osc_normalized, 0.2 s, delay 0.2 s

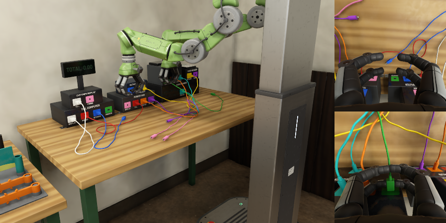R 563 29 117, 0 0 -100, -1 100 0, 0, tips 17 -6 129, 18 3 129, -18 13 128, -18 -13 128. L 425 385 144, 0 0 -100, -1 100 0, 27, tips 18 21 131, 18 -21 131, -18 -21 131, -18 21 131. Base. Camera -666 1097 477, 72 -62 -31, -65 -76 -2

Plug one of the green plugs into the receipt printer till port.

[0.023, -0.001, 0.008, 0.000, 0.000, 0.000, 1.00, 0.000, 0.000, 0.000, 0.000, 0.000, 0.000, 0.000, 0.000, 0.000, 0.000, 0.000, 0.000, -0.003, -0.001, 0.001, 0.000, 0.000, 0.000, 0.58, 0.000, 0.000, 0.000, 0.000, 0.000, 0.000, 0.000, 0.000, 0.000, 0.000, 0.000, 0.000, 0.000, 0.000, 0.000]
